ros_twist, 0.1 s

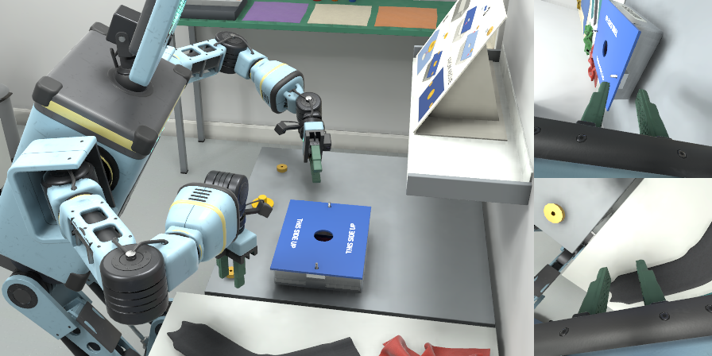R 356 -221 108, 0 0 -100, 81 -59 0, 35. L 498 191 108, 17 -91 -38, -8 37 -92, 35. Base. Camera 597 -1306 1041, -13 84 -53, 99 13 -2

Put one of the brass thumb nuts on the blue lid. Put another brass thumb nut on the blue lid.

right_twist: {linear: {x: -0.012, y: 0.063, z: -0.010}, angular: {x: -0.01, y: 0.00, z: 0.30}}
right_gripper: {position: 0.038}
left_twist: {linear: {x: -0.012, y: 0.070, z: 0.004}, angular: {x: 0.53, y: 0.11, z: 0.36}}
left_gripper: {position: 0.038}
cmd_vel: {linear: {x: 0.000, y: 0.000}, angular: {z: 0.00}}
